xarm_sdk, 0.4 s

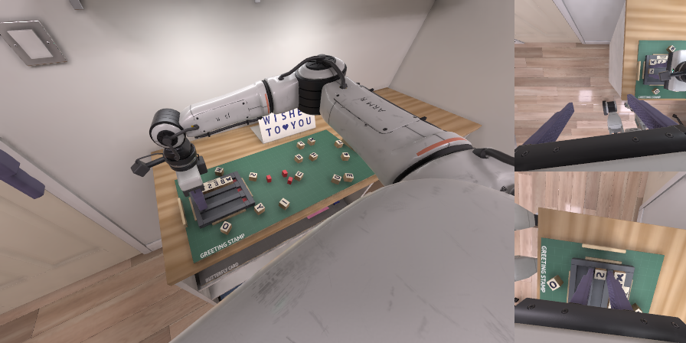R 473 -72 41, 0 0 -100, 99 -15 0, 32. L 440 199 297, 0 0 -100, 0 -100 0, 128. Base. Camera 135 -46 492, 55 -39 -74, -58 -82 0
right.set_servo_cartesian([473.3, -72.2, 40.6, -179.9, -0.1, 81.1])
right.set_gripper_position(214)
left.set_servo_cartesian([440.1, 199.4, 297.2, 180.0, 0.0, 0.0])
left.set_gripper_position(850)
base.move(0.0, 0.0, 0.0)

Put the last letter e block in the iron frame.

right.set_servo_cartesian([472.3, -75.1, 68.7, -179.9, -0.1, 81.6])
right.set_gripper_position(240)
